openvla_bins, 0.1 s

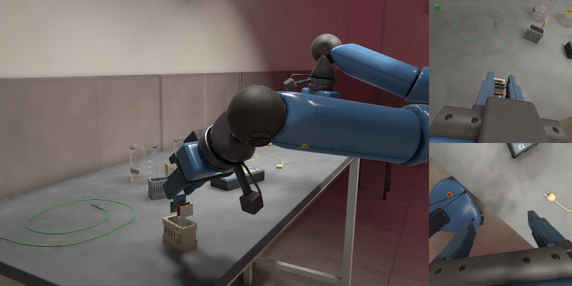R 260 -16 1027, -8 97 22, -42 -23 88, 94. L -59 73 654, -50 48 72, 77 -12 62, 25. Base. Camera 302, 0 -98 -19

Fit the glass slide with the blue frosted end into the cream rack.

128 128 128 128 128 128 255 128 130 128 128 128 128 59 128 128 128
